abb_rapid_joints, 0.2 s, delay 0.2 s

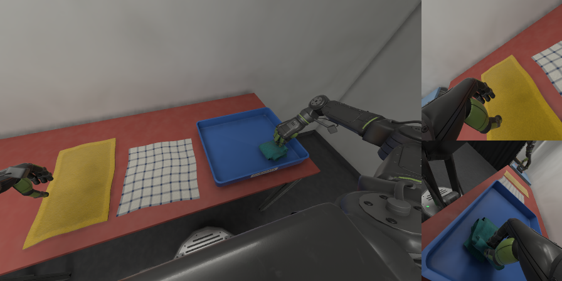R joints 54 73 -72 66 125 -79 -108, 396 -472 54, 2 0 -100, 0 100 0, 3, tips 16 34 125, 21 51 126, 4 52 126, -12 47 121, -27 49 110. L joints 35 94 -48 118 58 -50 50, 418 434 156, -1 1 -100, -98 -18 1, 40, tips 15 -19 124, 21 -74 125, 4 -74 125, -12 -75 121, -28 -77 109. Torso joints 467. Base. Camera 94 -23 609, 59 -18 -78, -30 -96 0
T_ROB_R: MoveAbsJ [54.4,72.8,-71.7,65.7,124.7,-79.3,-108.4], vmax, fine, tool0;
T_ROB_R: g_MoveTo 2.6;
T_ROB_R: Set_thumb [15.6,34.1,125.2];
T_ROB_R: Set_index [20.5,51.5,125.9];
T_ROB_R: Set_middle [4.2,51.8,125.8];
T_ROB_R: Set_ring [-12.2,47.2,121.3];
T_ROB_R: Set_little [-27.2,49.0,109.6];
T_ROB_L: MoveAbsJ [34.7,93.8,-47.6,118.5,58.3,-50.3,49.7], vmax, fine, tool0;
T_ROB_L: g_MoveTo 40.5;
T_ROB_L: Set_thumb [15.1,-18.7,124.3];
T_ROB_L: Set_index [21.1,-74.2,125.2];
T_ROB_L: Set_middle [4.1,-74.3,125.0];
T_ROB_L: Set_ring [-12.4,-75.0,121.3];
T_ROB_L: Set_little [-27.8,-76.9,109.4];
Set_torso [466.9];
Set_base [0.0,0.0,0.0];

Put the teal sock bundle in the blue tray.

T_ROB_R: MoveAbsJ [54.5,72.7,-71.7,65.3,124.6,-79.4,-108.5], vmax, fine, tool0;
T_ROB_R: g_MoveTo 0.0;
T_ROB_R: Set_thumb [16.9,54.5,118.1];
T_ROB_R: Set_index [20.1,42.2,122.4];
T_ROB_R: Set_middle [4.4,48.5,123.6];
T_ROB_R: Set_ring [-12.6,50.6,121.7];
T_ROB_R: Set_little [-28.1,52.0,110.1];
T_ROB_L: g_MoveTo 40.4;
T_ROB_L: Set_thumb [14.7,-18.5,124.3];
T_ROB_L: Set_index [21.1,-74.0,125.2];
T_ROB_L: Set_middle [4.2,-74.2,125.0];
T_ROB_L: Set_ring [-13.1,-74.3,122.0];
T_ROB_L: Set_little [-27.3,-76.5,108.8];
Set_base [-0.1,0.2,0.0];
